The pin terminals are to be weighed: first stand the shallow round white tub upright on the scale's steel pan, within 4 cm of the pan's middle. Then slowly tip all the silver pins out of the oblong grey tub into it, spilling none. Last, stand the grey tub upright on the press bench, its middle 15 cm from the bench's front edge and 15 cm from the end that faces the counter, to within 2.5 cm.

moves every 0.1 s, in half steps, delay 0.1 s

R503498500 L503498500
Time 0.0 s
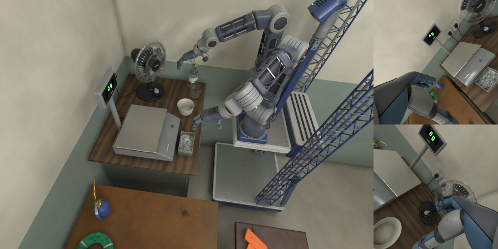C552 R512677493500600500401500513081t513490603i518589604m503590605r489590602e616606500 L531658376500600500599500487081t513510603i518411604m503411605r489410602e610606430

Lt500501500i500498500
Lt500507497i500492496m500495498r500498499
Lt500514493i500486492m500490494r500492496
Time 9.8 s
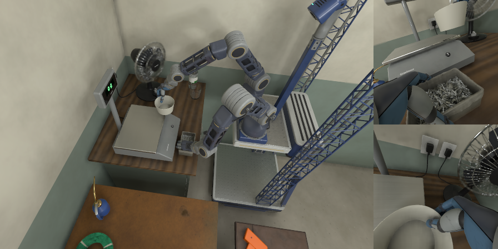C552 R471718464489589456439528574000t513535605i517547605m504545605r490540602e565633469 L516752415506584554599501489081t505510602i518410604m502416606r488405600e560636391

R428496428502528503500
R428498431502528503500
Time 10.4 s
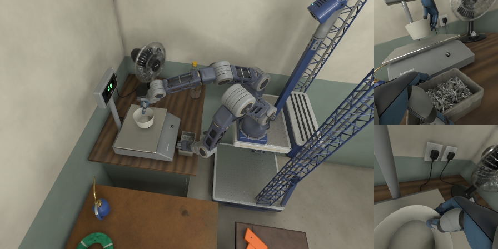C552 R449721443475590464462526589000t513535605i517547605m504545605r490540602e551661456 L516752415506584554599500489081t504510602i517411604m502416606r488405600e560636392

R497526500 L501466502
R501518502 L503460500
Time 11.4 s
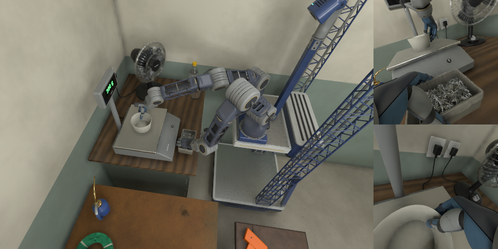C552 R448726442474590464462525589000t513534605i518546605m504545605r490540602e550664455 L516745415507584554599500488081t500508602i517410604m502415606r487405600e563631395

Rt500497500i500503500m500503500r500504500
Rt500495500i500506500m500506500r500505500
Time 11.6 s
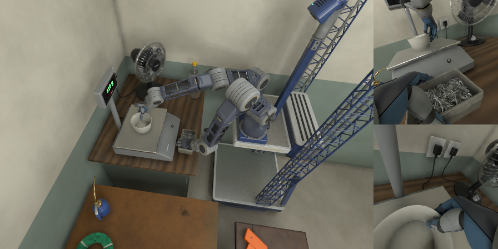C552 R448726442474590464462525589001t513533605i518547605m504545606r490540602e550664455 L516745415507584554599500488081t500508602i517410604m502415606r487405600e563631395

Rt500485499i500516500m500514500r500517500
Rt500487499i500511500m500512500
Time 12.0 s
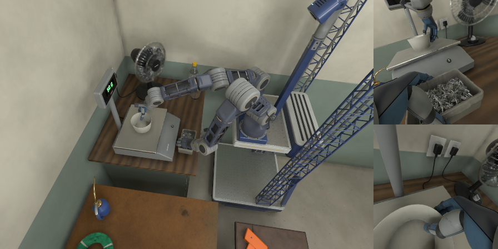C552 R448727442474590464462525589025t513521604i518560605m504558605r490555602e550664455 L516745415507584554599500488081t500508602i517410604m502415606r487405600e563631395

hold
R504494502 L503492500
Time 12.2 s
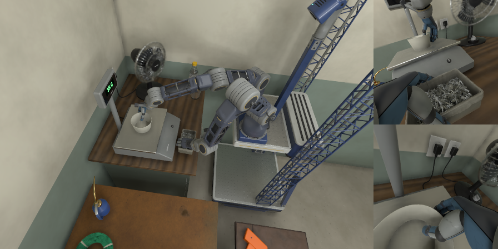C552 R448727442474590464462525589027t513519605i518559605m504559606r490558602e550664455 L516745415507584554599500488081t500508602i517410604m502415606r487405600e563631395

R505476504r500501500 L500478500
R506454508 L496460501
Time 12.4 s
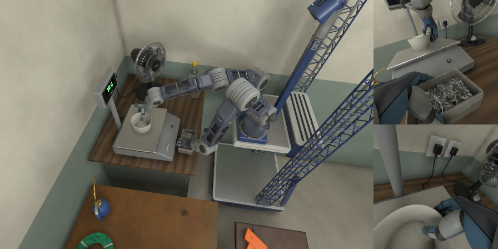C552 R448726442474590464462525589027t513519605i518559605m504559606r490559602e551663455 L516744415507584554599500488081t500508602i517411604m502415606r487405600e564630395

R509430513 L493440500497500500500
R514414519 L490424500496500501500
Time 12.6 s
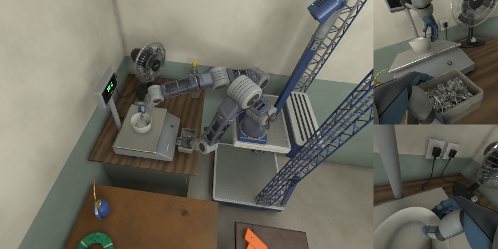C552 R449720443474590464462525589027t513519605i518559605m504559606r490559602e552659456 L515740415507584554599500488081t500508602i517410604m502415606r487405600e567626399

R525410534504496499500 L487410499
R536418550508492497500 L486402501497500502500
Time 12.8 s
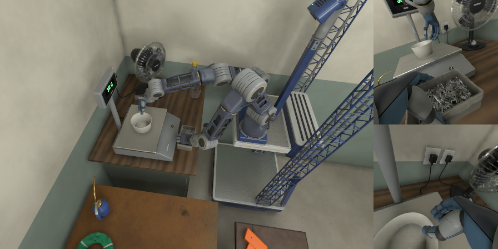C552 R450710446474590464462525589027t513519605i518559605m504559606r490559602e555652458 L514731415506585553599500488081t500508602i517410604m502415606r487405600e573621404

R546426560508488497500 L477400499494500502500
R549434568509486496500 L466402500491500501500
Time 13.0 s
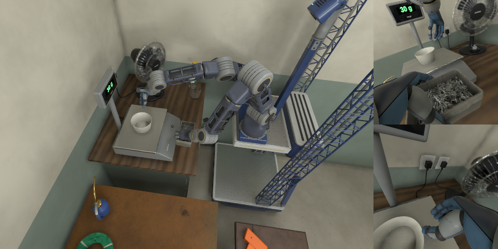C552 R454702452477591466459523588027t513519605i518559605m504559606r490559602e560643461 L512720415506586551599500488081t500508602i517410604m502415606r487405600e578616410

R550438570512486496500 L448412500487502502500
R550438570512486496500 L434426498482502503500
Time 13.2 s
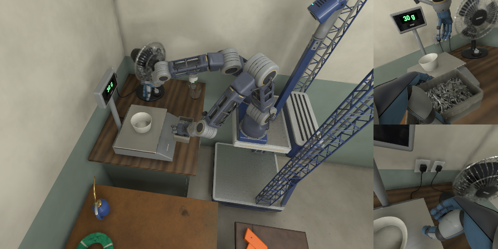C552 R459697458479592467456521587027t513519605i518559605m504559606r490559602e562639462 L508713414506587549599500488081t500508602i517410604m502415606r487405600e580615413

R550438570510488497500 L422444497479500505500
R549438571510488497500 L412458497477500506500
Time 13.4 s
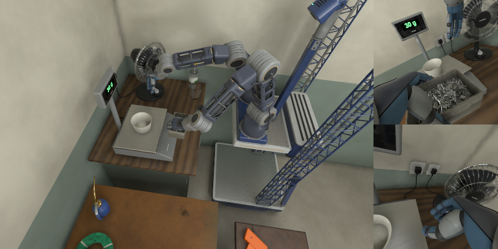C552 R465689467483594471450517585027t513519605i518559605m504559606r490559602e571629468 L499703414505591541599500487081t500508602i518410604m502415606r487405600e580614417

R550438570511486495500 L404474498475502506500
R550438570511486495500 L402484497474502504500
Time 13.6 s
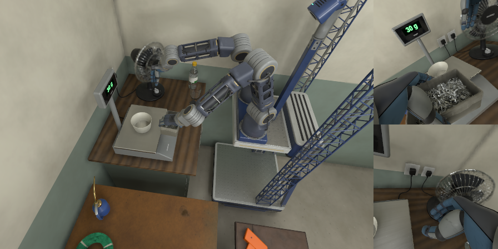C552 R471682475485595474446514583027t513519605i518559605m504559606r490559602e576623472 L488700413503594533599501487081t500508602i518410604m502415606r487405600e575615418

R552438571512488496500 L403488499473502507500
R552438571512488496500 L403488499473502507500
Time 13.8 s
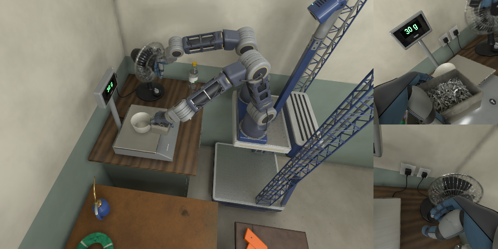C552 R476676483488597477442512581027t513519605i518559605m504559606r490559602e582619477 L477699413502597523599501486081t500508602i518410604m502415606r487405600e569618419

R552438569509486496500 L404488498473502507500
R550438570509486496500 L407490498475500506500
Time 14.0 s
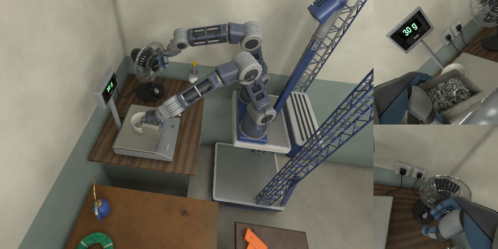C552 R480671489490598480439510579027t513519605i518559605m504559606r490559602e584617479 L469698412501599516599502485081t500508602i518410604m502415606r487405600e565620420

R550438570512486496500 L420490499476500505500
R550438570512486496500 L434492501481502504500
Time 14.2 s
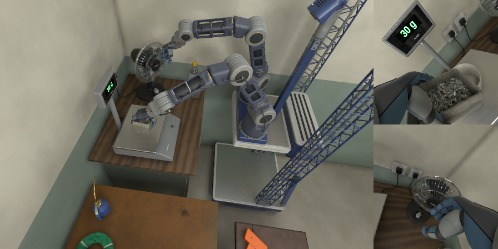C552 R487662498493598484434507575027t513519605i518559605m504559606r490559602e592612487 L456697411498600504599502484081t500508602i518410604m502415606r487405600e555627424

R550438570511488495500 L453492497486502505500
R552438569511488495500 L470494497492500503500
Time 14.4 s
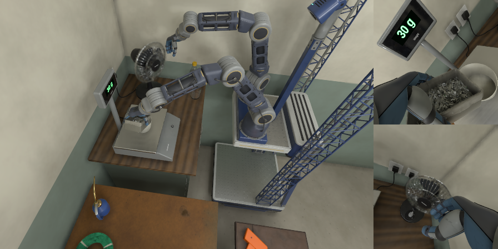C552 R492656506495599488431505572027t513519605i518559605m504559606r490559602e597610491 L449697411497600498599502483081t500508602i518410604m502415606r487405600e551630426

R552438569510486497500 L487496499496500501500
R550440570510486497500 L498496501
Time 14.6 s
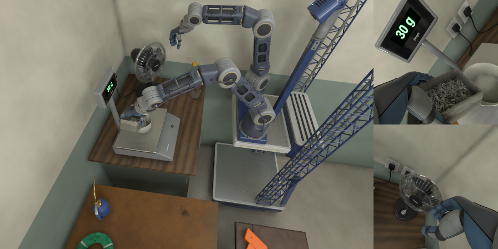C552 R498649514497600492427503568027t513519605i518559605m504559606r490559602e602608496 L446696411496600495599503483081t500508602i518410604m502415606r487405600e550632426

R546444563509488496500
R540452552508490497500
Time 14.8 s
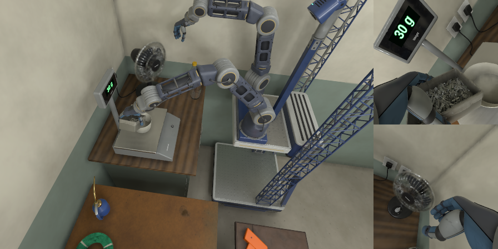C552 R503643521499600496424502565027t513519605i518559605m504559606r490559602e606607499 L446696411497600495598502483081t500508602i518410604m502415606r487405600e550632426

R531464539506492498500
R522474526504496499500
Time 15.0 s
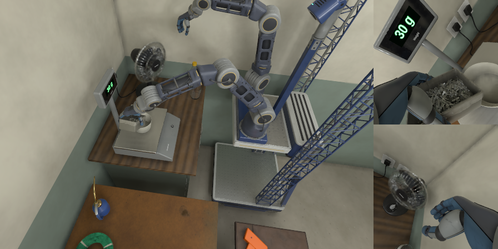C552 R507638527500600498421501562027t513519605i518559605m504559606r490559602e608607501 L446696411497600495598503483081t500508602i518410604m502415606r487405600e550632426

R512486513502498499500
hold
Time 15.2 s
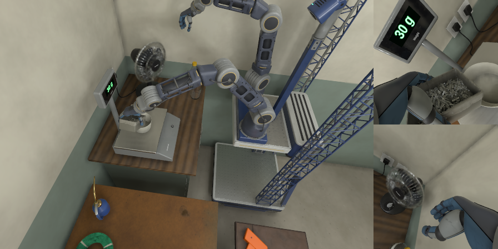C552 R509636529500600500421500561027t513519605i518559605m504559606r490559602e609607501 L446696411496600495598503483081t500508602i518410604m502415606r487405600e550632426

hold
hold
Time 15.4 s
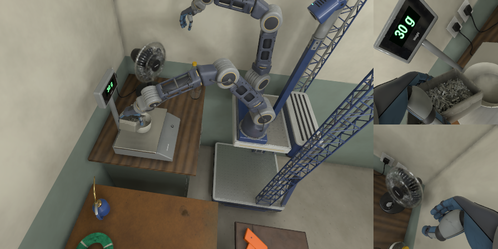C552 R509636529500600500421501561027t513519605i518559605m504559606r490559602e609607501 L446696411496600495598503483081t500508602i518410604m502415606r487405600e550632426

L502498503494500502500
L504498505488500504500
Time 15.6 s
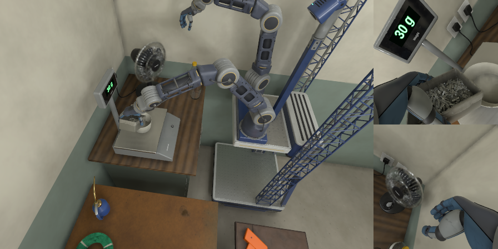C552 R509636529500600500421501561027t513519605i518559605m504559606r490559602e609607501 L446697411496600493598503483081t500508602i518410604m502415606r487405600e550631427

L503498508485500503500
L504498505484500505500
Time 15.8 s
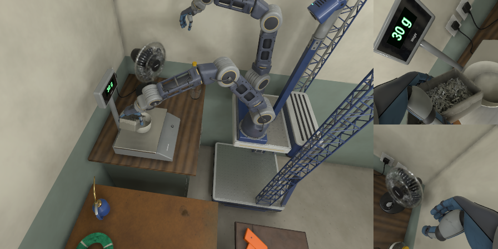C552 R509636529500600500421501561027t513519605i518559605m504559606r490559602e609607501 L446697412495599488598503483081t500508602i518410604m502415606r487405600e550631429

L504498509482500506500
L504498509479500505500
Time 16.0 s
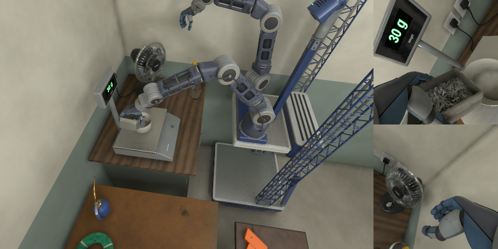C552 R509636529500600500421501561027t513519605i518559605m504559606r490559602e609607501 L446697412493598481598504482081t500508602i518410604m502415606r487405600e551630432

L504500512479500505500
L503500510479500505500
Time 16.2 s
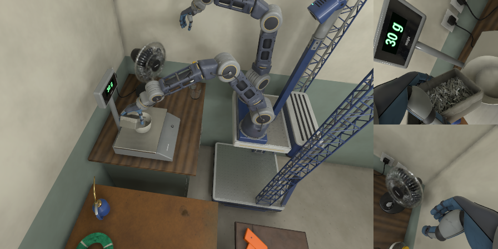C552 R509636529500600500421501561027t513519605i518559605m504559606r490559602e609607501 L446697413491596473598504482081t500508602i518410604m502415606r487406600e552629436

L504498509481500504500
L504496509484498505500
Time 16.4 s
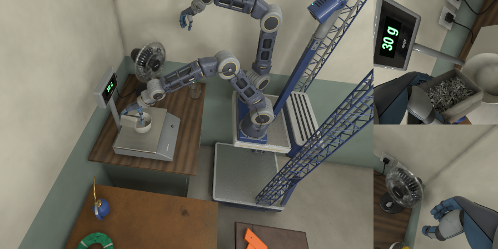C552 R509636529500600500421501561027t513519605i518559605m504559606r490559602e609607501 L446698414489594466598505482081t500508602i518410604m502415606r487406600e552629440

L505496506485498503500
L503496508487500502500
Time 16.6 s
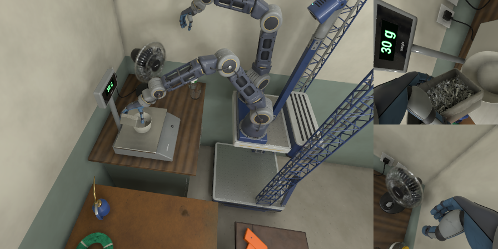C552 R509636529500600500421501561027t513519605i518559605m504559606r490559602e609607501 L447697415488591461598505482081t500508602i518410604m502415606r487406600e552629444

L505496506487500502500
L504498509487500502500
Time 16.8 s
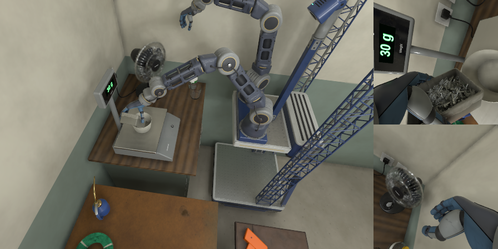C552 R509636529500600500421501561027t513519605i518559605m504559606r490559602e609607501 L447697415488589457598505482081t500508602i518410604m502415606r487406600e553630447

L503498508487500502500
L505498506488500504500
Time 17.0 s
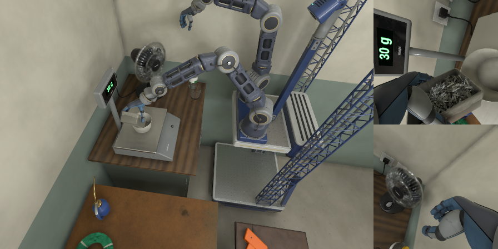C552 R509636529500600500421501561027t513519605i518559605m504559606r490559602e609607501 L447698416487587452598505482081t500508602i518410604m502415606r487406600e553630450

L505496506488500504500
L504496509487500502500
